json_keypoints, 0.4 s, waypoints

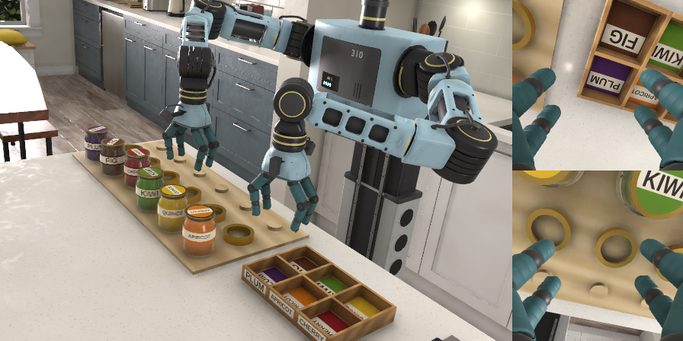R 504 -81 132, 1 0 -100, 30 -95 0, 69, tips 19 -43 131, 19 43 131, -19 43 131, -19 -43 131. L 486 235 132, 0 0 -100, -32 95 0, 69, tips 19 43 131, 19 -43 131, -19 -43 131, -19 43 131. Base. Camera 1070 891 576, -57 -73 -38, -81 59 9
{"right": {"points": [501.9, -81.4, 251.9, 490.3, -38.4, 131.8, 516.9, -123.7, 132.0], "thumb": [18.7, -42.8, 131.0], "index": [18.6, 42.8, 130.8], "middle": [-18.6, 42.7, 130.9], "ring": [-18.6, -42.6, 131.0]}, "left": {"points": [486.3, 234.8, 251.7, 471.7, 276.9, 131.7, 500.4, 192.5, 131.7], "thumb": [18.6, 42.8, 131.0], "index": [18.6, -42.6, 131.3], "middle": [-18.6, -42.6, 131.3], "ring": [-18.6, 42.6, 131.0]}, "base": [0.0, 0.0, 0.000]}

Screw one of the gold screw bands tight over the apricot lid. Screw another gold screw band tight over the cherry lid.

{"right": {"points": [486.3, -96.2, 251.3, 480.5, -51.8, 131.2, 492.3, -141.0, 131.4], "thumb": [18.7, -43.6, 130.9], "index": [18.6, 43.4, 130.7], "middle": [-18.6, 43.4, 130.8], "ring": [-18.6, -42.6, 130.9]}, "left": {"points": [487.0, 234.4, 250.6, 472.0, 277.4, 130.8, 501.0, 192.6, 130.3], "thumb": [18.6, 43.0, 131.0], "index": [18.6, -43.0, 131.3], "middle": [-18.6, -42.9, 131.3], "ring": [-18.6, 43.0, 131.0]}, "base": [0.0, 0.1, 0.000]}
